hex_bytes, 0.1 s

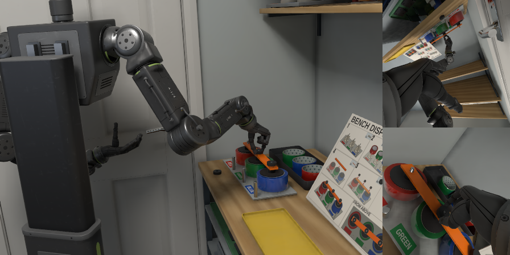R 208 505 1466, 0 100 0, 88 0 48, 13, tips 8 21 104, 14 57 105, 6 38 53, -9 36 47, -18 35 43. L -255 403 1473, 46 -88 16, -88 -41 25, 81, tips 13 10 103, 18 -89 104, 3 -90 105, -11 -90 102, -24 -88 86. Base. Camera 607, -2 27 96, 100 7 0

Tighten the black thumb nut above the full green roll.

8008008007FF80083BFF58137FF7F5800800800800800800800800800800800800800800800800800800000800800800800800800800800800800800800800800800800800800
